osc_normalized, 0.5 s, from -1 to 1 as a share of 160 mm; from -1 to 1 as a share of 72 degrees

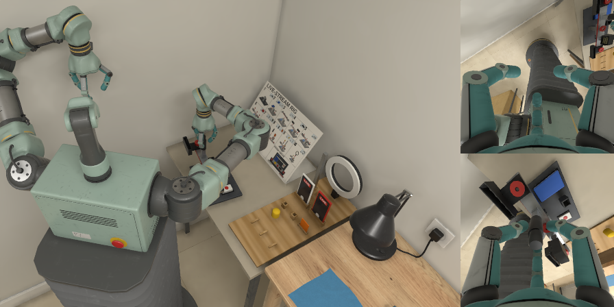R 553 -162 233, 0 0 -100, -53 -85 0, 35, tips 0 -25 147, 22 13 147, -22 13 147. L 364 171 571, -1 0 -100, 69 -72 -1, 59, tips 0 38 139, 32 -19 139, -32 -19 139. Base. Camera -520 -392 1340, 68 7 -73, 17 -98 6

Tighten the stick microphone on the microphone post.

[0.003, -0.001, 0.002, -0.002, -0.002, 0.771, 0.51, 0.000, 0.000, 0.000, 0.000, 0.000, 0.000, 0.000, 0.000, 0.000, 0.000, 0.000, 0.000, 0.000, 0.000, 0.000, 0.17, 0.000, 0.000, 0.000, 0.000, 0.000, 0.000, 0.000, 0.000, 0.000, 0.000, 0.000, 0.000]
